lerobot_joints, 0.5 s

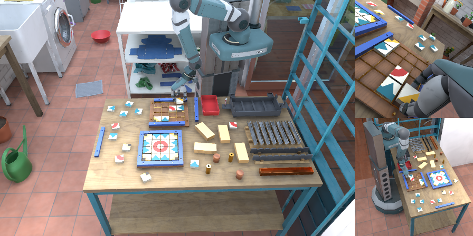R joints 89 61 140 -52 21, 92 -324 56, 21 7 -98, -26 -96 -12, 23, tips 15 20 125, 16 70 126, 7 45 65. Torso joints 818. Base. Camera 1234 -684 1067, -69 21 -70, 29 96 0
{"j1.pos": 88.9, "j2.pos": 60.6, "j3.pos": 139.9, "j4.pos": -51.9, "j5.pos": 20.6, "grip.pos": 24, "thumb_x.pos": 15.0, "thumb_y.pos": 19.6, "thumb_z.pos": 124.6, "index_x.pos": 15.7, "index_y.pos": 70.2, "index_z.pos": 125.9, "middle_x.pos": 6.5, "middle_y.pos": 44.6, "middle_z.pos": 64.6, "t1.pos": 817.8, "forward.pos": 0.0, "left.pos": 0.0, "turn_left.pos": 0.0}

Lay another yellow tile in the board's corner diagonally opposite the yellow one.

{"j1.pos": 88.8, "j2.pos": 62.2, "j3.pos": 139.1, "j4.pos": -53.7, "j5.pos": 20.0, "grip.pos": 8, "thumb_x.pos": 15.3, "thumb_y.pos": 26.8, "thumb_z.pos": 123.5, "index_x.pos": 16.5, "index_y.pos": 62.4, "index_z.pos": 124.5, "middle_x.pos": 6.6, "middle_y.pos": 44.7, "middle_z.pos": 64.5, "t1.pos": 817.7, "forward.pos": 0.0, "left.pos": 0.0, "turn_left.pos": 0.0}
